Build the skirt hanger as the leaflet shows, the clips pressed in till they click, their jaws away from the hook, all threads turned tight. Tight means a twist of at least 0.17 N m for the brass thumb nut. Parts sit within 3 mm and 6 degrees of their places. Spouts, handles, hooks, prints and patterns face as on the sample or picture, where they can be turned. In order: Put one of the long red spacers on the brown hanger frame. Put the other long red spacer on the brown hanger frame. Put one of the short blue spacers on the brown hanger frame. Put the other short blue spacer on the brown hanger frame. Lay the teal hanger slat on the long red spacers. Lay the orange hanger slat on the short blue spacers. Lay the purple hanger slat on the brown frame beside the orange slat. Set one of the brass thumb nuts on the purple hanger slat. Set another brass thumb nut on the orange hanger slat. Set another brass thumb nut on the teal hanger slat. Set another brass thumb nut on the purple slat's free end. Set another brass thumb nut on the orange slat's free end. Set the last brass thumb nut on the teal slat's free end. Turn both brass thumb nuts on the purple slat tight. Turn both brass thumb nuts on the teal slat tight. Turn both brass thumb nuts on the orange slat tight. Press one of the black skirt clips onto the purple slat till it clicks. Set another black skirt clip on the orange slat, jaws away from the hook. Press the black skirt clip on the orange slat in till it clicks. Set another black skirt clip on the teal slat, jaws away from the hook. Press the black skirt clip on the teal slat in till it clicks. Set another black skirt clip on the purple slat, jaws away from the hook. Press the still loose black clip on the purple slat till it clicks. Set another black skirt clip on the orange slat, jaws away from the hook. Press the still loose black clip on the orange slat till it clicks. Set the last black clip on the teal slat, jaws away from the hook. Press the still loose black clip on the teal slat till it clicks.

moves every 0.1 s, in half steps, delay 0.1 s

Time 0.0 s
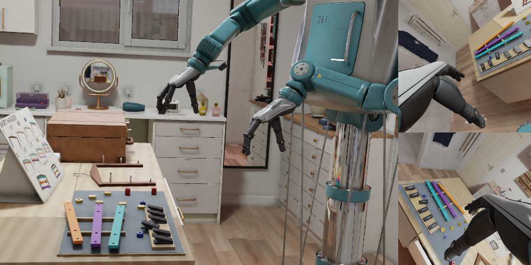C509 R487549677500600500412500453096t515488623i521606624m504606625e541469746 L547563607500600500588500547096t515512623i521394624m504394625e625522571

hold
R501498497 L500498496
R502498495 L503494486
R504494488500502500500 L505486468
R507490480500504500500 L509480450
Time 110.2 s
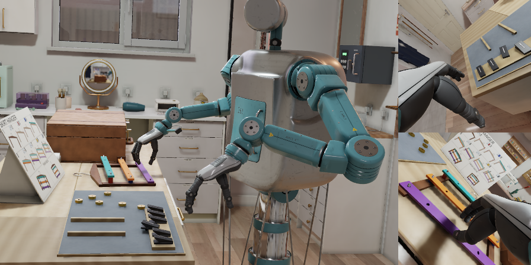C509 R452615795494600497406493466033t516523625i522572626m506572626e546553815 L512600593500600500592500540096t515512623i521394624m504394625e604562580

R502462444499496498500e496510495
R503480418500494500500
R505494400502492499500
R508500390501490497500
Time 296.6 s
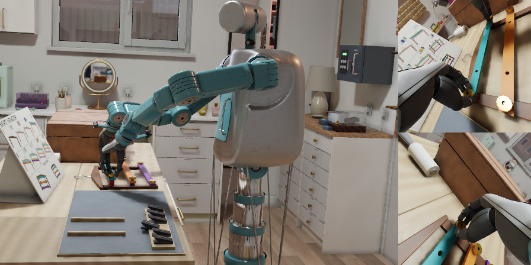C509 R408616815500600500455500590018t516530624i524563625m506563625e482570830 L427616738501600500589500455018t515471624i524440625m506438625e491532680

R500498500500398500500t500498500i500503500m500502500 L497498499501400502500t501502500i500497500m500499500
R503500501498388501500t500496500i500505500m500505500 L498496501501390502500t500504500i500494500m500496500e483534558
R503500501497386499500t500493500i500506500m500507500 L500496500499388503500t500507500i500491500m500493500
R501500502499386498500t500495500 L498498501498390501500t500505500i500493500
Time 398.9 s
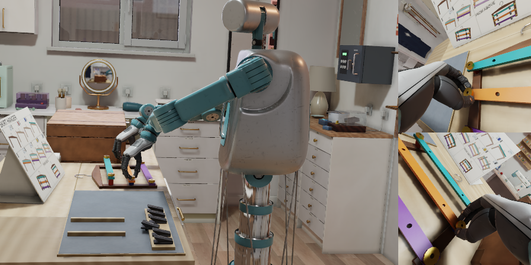C509 R427619823500600500412500452017t515530624i524562625m507563625e517566851 L444619745500600500566500575017t515470624i524438625m507437625e480556696

R499500498500560500500 L500500500500560500500i499508498
R499500498500582500500m499494498 L500500500500582500500t501485495e485474431
R499500498500594500500t502513497i499495499 L500500500500594500500
R499500498500600500500t503514496i499494498m499493497 L502500499500598500500t501484495m500508497
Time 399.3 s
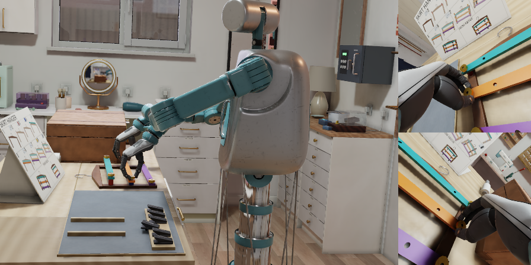C509 R427620823500600500402500480017t514530624i524562625m507563625e520570849 L444619745500600500586500552016t516469624i524437625m506438625e477553686

R497500499500600500500t503516495i499493498m500492496 L502500499499598498500i498508497e492458422
R497500499502600499500t503516495m500491496 L502500499499598498500t500484495
R498500501502600499500e455506419 L502502499499598498500e496452439
R499498498502600499500 L502502499499600498500
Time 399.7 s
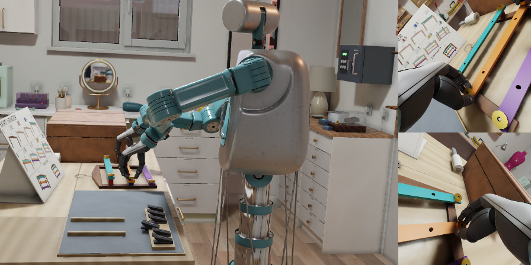C509 R427620823500600499412500548016t515531624i524562625m506563625e516576835 L445619745500600499599500484016t516469624i524438625m505438625e476545671

R499500498502600499500 L502504499499600496500e488434479
R497500499502598499500 L504504500500598496500
R499498498502582499500 L504504500501582497500
R499498498500560500500 L502502499501560497500
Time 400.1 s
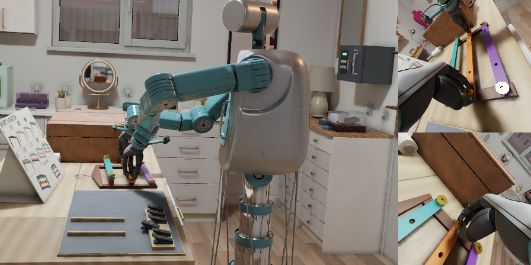C509 R427620823500600500474500596016t516531624i524561625m506563625e505573818 L445619745500600499557499418015t516469624i524438625m505438625e473531666

R502498499500534500500 L497500499500532500500
R502498499
Rt500512497i499495499m500494498 Lt498484495
Rt500511497i499496499
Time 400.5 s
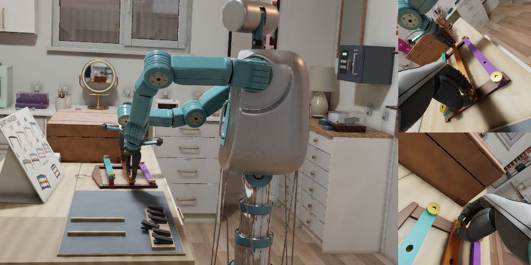C509 R427620823499600500502500600016t516531624i524562625m506562625e499567811 L445619745500600500532500405015t516469624i524438625m505438625e470518677

L500502500
Ri499495498
hold
R498498501
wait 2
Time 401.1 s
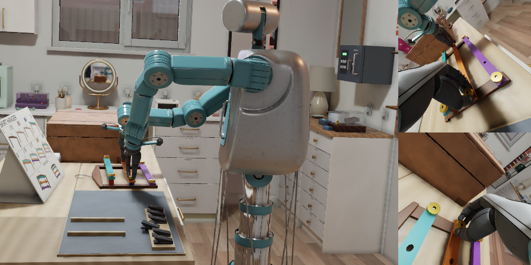C509 R427619823500600500502500600016t516531624i524562625m506563625e499567811 L445619745500600500533500405016t516469624i524438625m505438625e470518677

hold
R499498498500494500500t500507498i499497499m500496498 L503504503499494498500t499491497i499505499m501505498e504526475
R499498498500484500500t500501500i500499500m500499500 L503502503499486498500t500498500i500501500m500501500e511558445
R500498500500464500500t500499500i500501500m500501500 L504502500500466500500t500501500i500499500m500499500
R500496500500444500500t500498500i500501500m500501500 L502502499501442502500i500498500m500498500
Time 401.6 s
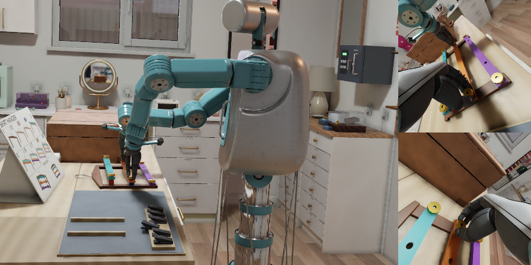C509 R427619823500600500499500600017t516531624i524563625m506563625e500568812 L445619745500600500535500406016t515470624i524438625m506439625e471523672

R503498501499420498500t500498500i500502500m500502500e554536569 L497500499501414502500t501501500i500497500m500498500e533596462
R503500501499402498500t500498500i500503500m500503500 L495496498501396502500t501502500i500497500m500498500
R503500501500392500500t499494500i500506500m500506500 L494494500501388504500t500505500i500493500m500493500
R502500499500390500500i500506500 L496496501501386504500t500505500e508560555
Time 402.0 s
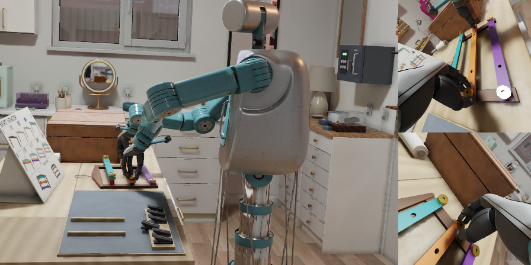C509 R426619823500600500455500589021t516528624i524565625m506565625e510575825 L445619745501600499573499432021t516471624i524435625m506435625e476542664

R500500500498390501500 L499498503501386504500
R501502502497392499500t500498500e530470587 L499498503501388502500t500502500m501498500e505544588
R501502502497392499500 L500500500501388502500
R499500503498394501500i499500500 L500500500499390503500
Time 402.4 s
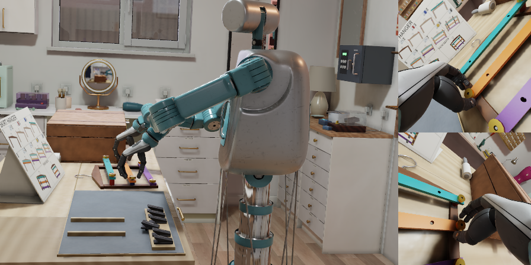C509 R427619822501600501402500521033t515523624i524571625m506571625e519574843 L445619745501600501599499515032t516476624i524429625m506429625e478553678

R497500503498414501500 L502502499498410501500e515524584
R498500505498438501500 L503502501498434501500t500501500
R499500503498466501500 L500500500498464501500
L500500500500486500500
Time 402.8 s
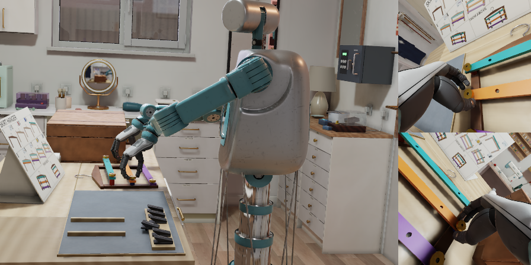C509 R427619823500600501408500460033t515523624i524571625m506571625e518566851 L445619745500600500570500571033t516477624i524429625m507428625e481559694

hold
hold
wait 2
R500502500
R502504499
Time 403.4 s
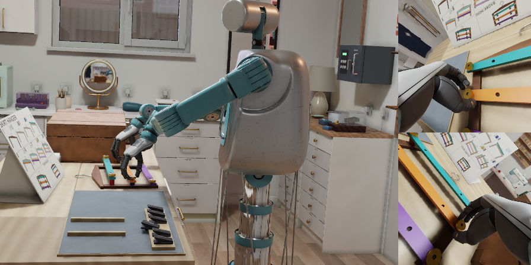C509 R427619823500600500411500455033t515523624i523571625m506571625e517565851 L445619745500600500566500575034t515478624i524429625m507428625e481559696

hold
hold
hold
Rt500506500i500495500m500494500 Lt500495500i500504500m500506500
Rt500511500i500489500m500489500 Lt500489500i500510500m500511500
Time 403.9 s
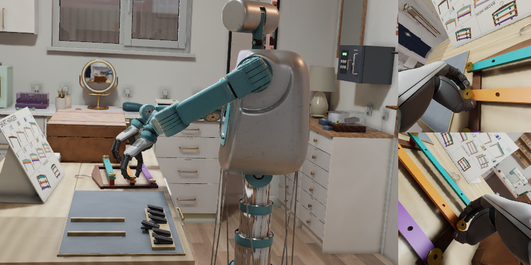C509 R427620823500600500410500455033t515523624i523571625m506571625e517566851 L445619745500600500566500575034t515477624i524429625m507428625e481559696

Rt500505499i500498499m500498499 Lt500498500i500500501m500501500
Rt500501500i500499500m500499500 Lt500492498i499503499m500503498
R501500502t500501500i500499500m500497499 Lt501487496i499504498m499504497
Rt501508498i500494499m500493498 Lt501483495i499509498m499509497
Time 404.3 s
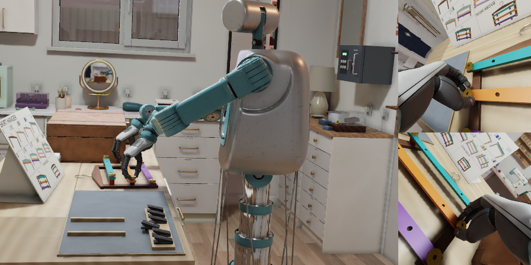C509 R427620823500600500410500455022t515529624i524566625m506566625e517566851 L445619745500600500566500575023t515472624i524433625m507434625e481559696

Rt501515496i499491498m500490497 Lt501485496
R500500500t501517494i499490497m499490496 Lm500508498
R500500500500508500500t501516495 L502500499500510500500t500491498i500502500m500505499
R500498500500524500500 L500500500500526500500i500502499
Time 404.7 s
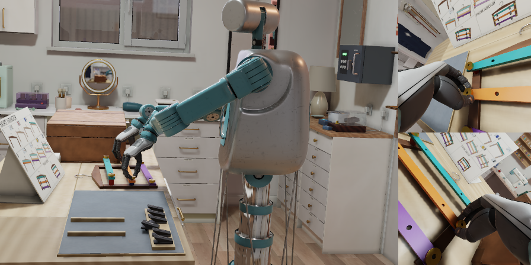C509 R427620823500600500410500455017t516531624i524563625m507563625e517566851 L445619745500600500566500575016t516468623i523438625m506436624e481559696

R500500500499550498500t501513496i499493498m500492497 L499502498500550500500
R500500500499576498500t501510497i499495499m500493498 L499502498500576500500m500505498e484478434
R500500500500592500500 L501502497500592500500t499489497i499503499m500506498
R498500501501596502500t501512497 L499502498499598498500t499488496i499504499
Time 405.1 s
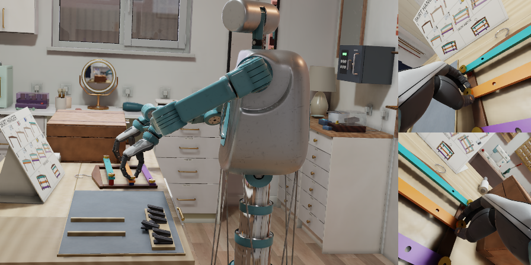C509 R427620823501600500400501495017t515531624i524562625m506564625e519569849 L445619745500600500591500541016t517468624i523437624m506436625e479557687

R498500501503598501500t501514496i498494498m500492497 L499502498499600498500t499486495i499505499m500507497e491462418
R498500501502598499500t501516495i498493498m500491496 L499502498499600498500
R498500501500598500500 L499502498500600500500t499485495i499506498m500508497e496454433
R499498503500598500500 L499502498500600500500
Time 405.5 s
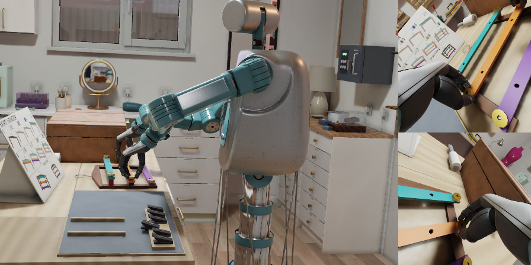C509 R427620823500600499420501560016t515531624i523562625m507563625e516576836 L445619745500600499596500472015t517468623i523438624m506437624e477550671

R499498503502596499500t501511497i499496499m499494498 L501504497499600498500
R498498501502594499500 L502504499499598496500e479424495
R498498501503582501500 L502504499501586497500
R498500501503560501500t502513496i500495498m500493497 L502504499501562497500
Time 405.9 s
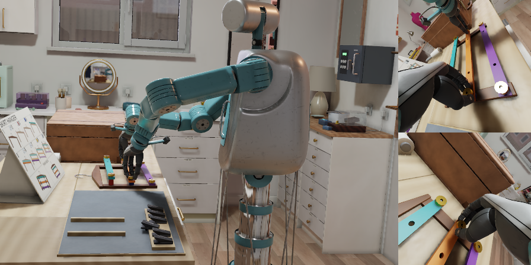C509 R427620823500600499476501597017t515531624i523562625m506563625e506573819 L445619745500600499556499417015t516467623i523438624m506436624e475537664

R500498500502542499500t502512497 L500502500501542497500e480440544
R500498500500522500500i500496499 L498502501500522500500
R500498500500508500500i499496499 L498502501500508500500
hold
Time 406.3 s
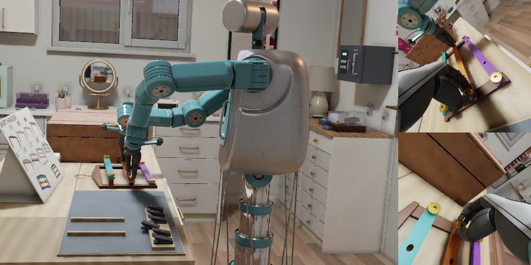C509 R427620823500600500502500600017t515531624i524562625m507563625e498567811 L445619745500600500533500405015t516468623i523438624m506436624e471525670

hold
hold
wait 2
R496498500
R496496500
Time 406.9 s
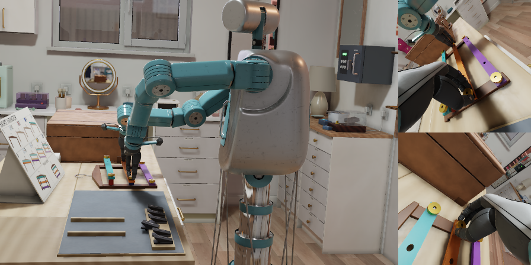C509 R427620823500600500502500600017t515531624i524562625m507563625e498567811 L445619745500600500532500405015t516468623i523438624m506436624e471525671

Lt498485495i500505499
hold
R500498500
hold
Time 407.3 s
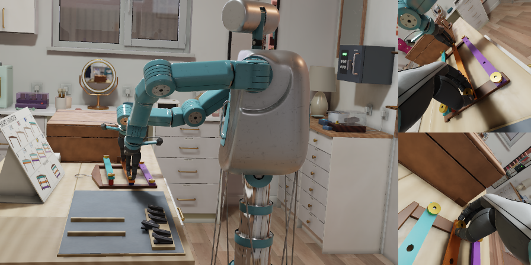C509 R426619823500600500502500600017t515531624i524562625m507563625e498566811 L445619745500600500532500405015t516468623i523438624m506436624e471525671

R500498500500498500500t501506498i499497499m500496498 L502504499500498500500t499492498i499503500m500505499
R500498500500492500500t500501500i500499500m500499500 L502504499500492500500t500499500i500501500m500501500
R500498500500478500500t500499500i500501500m500501500 L503504501499478498500t500501500i500499500m500499500
R500498500500458500500t500499500i500502500m500502500 L503504501499456498500t500501500i500498500m500498500
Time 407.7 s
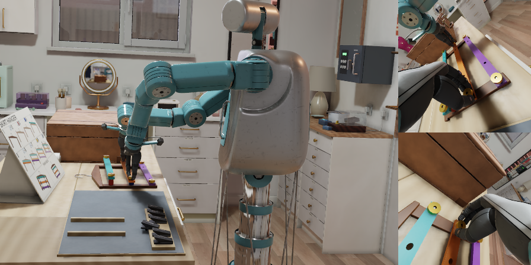C509 R426619823500600500498500600019t515529624i524562625m507564626e498567811 L445619745500600500536500407017t516469624i524438625m506436625e471526670

R502498499500436500500t500499500i500503500m500502500e548538559 L500502500500434500500t500502500i500497500m500498500
R503498501500412500500t500498500i500503500m500503500 L496498500499410503500t500502500i500497500m500498500
R503500501500396500500t500493500i500507500m500507500 L493496498500394504500t500506500i500495500m500496500
R503500501499390498500t500494500m500505500 L494494500501386504500t500506500i500494500m500495499e513566540
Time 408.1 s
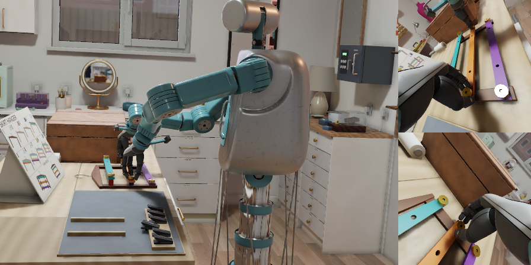C509 R426619823500600501449499586024t515528625i524566625m507567626e507574822 L445619745501600499577498436023t515471624i524434625m506432625e476541663

R500500500497388499500 L496496501501386504500t500505500m500497500
R500502500497388499500 L497498503501388504500e503548582
R501502502498390501500 L499500503501388502500t500502501e505540592
R501502502498394501500 L499500503501392502500e506528596
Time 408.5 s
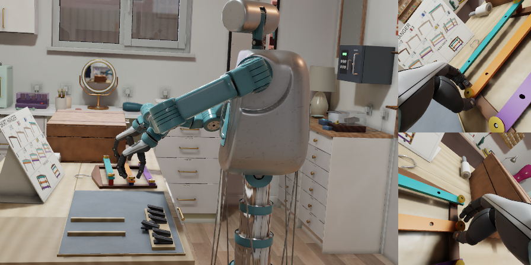C509 R427619823501600501403501523034t515522624i524571625m507571626e518575840 L444619745500600500599500510033t515476624i524429625m506428625e478553674

R500500504498402501500 L501500502498400501500
R498500505498420501500 L500500500498418501500i500500501
R497500503496442501500 L502502499498440501500
R498500501498468501500 L500502500498468501500
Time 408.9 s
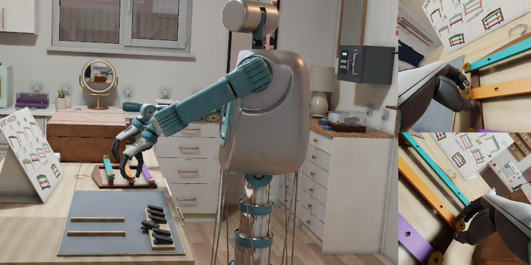C509 R427619823500600501408500460034t515522624i524571625m507571626e518567851 L444619745500600500573500569034t515478625i524429625m506428625e481559692

L501500502500488500500
hold
L500500500
hold
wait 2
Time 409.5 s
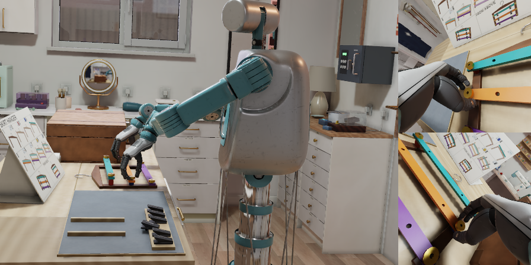C509 R427619823500600500412500452034t515522624i524571625m507571626e517565851 L444619745500600500566500575034t515478625i524429626m506428625e482560696

R500502500
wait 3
Rt500505500i500497500m500496500 Lt500495499i500505499m500503500
Rt500506500i500491500m500494500 Lt500493499i500506499m500508500
Rt500506500i500490500m500494500 Lt500494500i500506500m500511500
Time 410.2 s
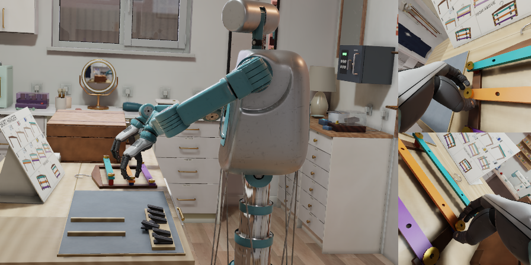C509 R427619823500600500412500452032t515523625i524571625m507571626e517565851 L444619745500600500566500575032t515477625i524430626m506429625e482560696

Rt500505500i500495500m500494500 Lt500496500i500504500m500505500
Rt500505500i500496500m500494500 Lt500497500i500504500m500504500
Rt500500499i500499500m500498500 Lt500498499i500501499m500501499
Rt501506498i499495499m499497498 Lt500494498i500502499m500504498
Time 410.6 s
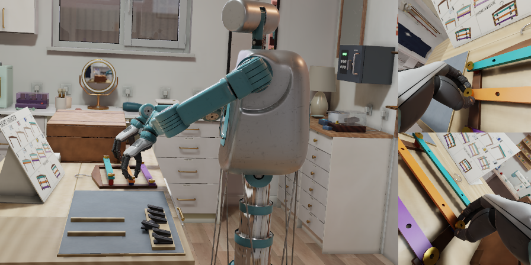C509 R427619823500600500412500452020t515529625i524563626m507564626e517565851 L444619745500600500566500575020t515472625i524436625m506437625e482560696

Rt501514495i499492497m499494496 Lt501490497i499504499m500505498
R502500499499504498500t502518495i498490497m499491496 L500500500500504500500t501488497i499505499m500506498
R502500499500520500500m500492497 L500500500500520500500t501488497m500506498e491490482
R500500500500540500500i498491497 L500500500500540500500t501488497i499505499m500507498
R500500500500566500500 L500500500500566500500t501488497
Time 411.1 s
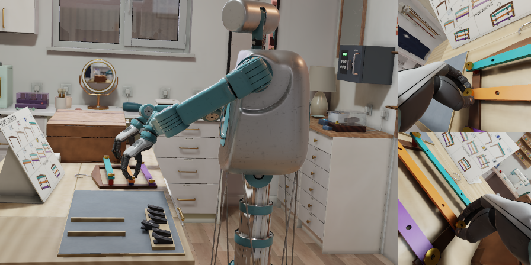C509 R427619823500600500410500457016t515531624i524561625m506562625e517566851 L444619745500600500570500572017t515470624i523437625m506438625e481559694

R502500499500586500500 L500500500500588500500t501487496i499507498
R501500497500598500500 L500500500500598500500m499507497e485466416
R499500498500600500500 L502500499499598498500t500487496
R499500498500600500500 L502502499499598498500t500486496
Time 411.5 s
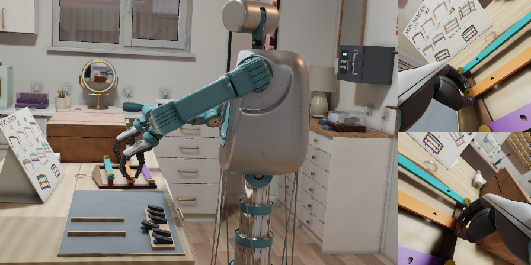C509 R427619823500600500401500511016t514531624i524561625m506563625e520572846 L444619745500600500597501522017t516470624i523437625m506438625e478555680

R499500498500600500500 L502502499501598497500e497456429
R499500498502600499500 L502502499501598497500t500484495i499508497m500508497
R499500498502600499500 L504502499499598498500
R499500498502598499500e437476419 L504504499499598498500e483432483
